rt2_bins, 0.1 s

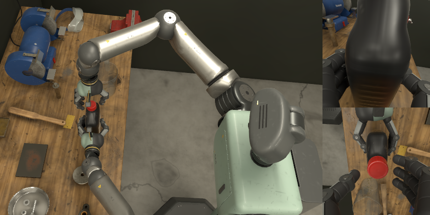R 579 -335 239, 0 0 -100, 99 13 0, 57, tips 0 -37 145, 23 36 146, 0 37 146, -23 36 146. L 580 -327 93, 11 -97 -23, -99 -11 2, 54, tips 0 35 145, 23 -36 147, 0 -37 147, -23 -37 147. Camera 424 362 1335, -9 -53 -84, -99 -2 12

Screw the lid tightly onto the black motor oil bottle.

0 121 129 137 128 128 128 141 128 128 128 128 128 128 128 128 128 128 128 128 128 128 128 128 128 128 145 128 129 127 128 127 128 128 128 128 128 128 128
